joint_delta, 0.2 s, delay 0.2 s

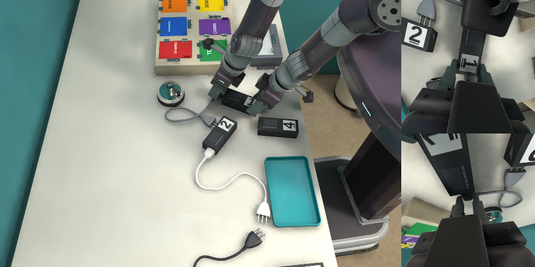R joints -10 24 47 90 -77 13 -59, 464 -165 833, 29 -16 -94, 57 82 3, 22. L joints -47 10 72 76 64 -6 -52, 358 -99 829, 35 -23 -91, -56 -83 0, 46. Torso joints 705. Camera 598 512 1644, -7 -55 -83, -99 14 -1

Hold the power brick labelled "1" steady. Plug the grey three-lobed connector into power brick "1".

R490486516504499499511478 L502519482496501502495490
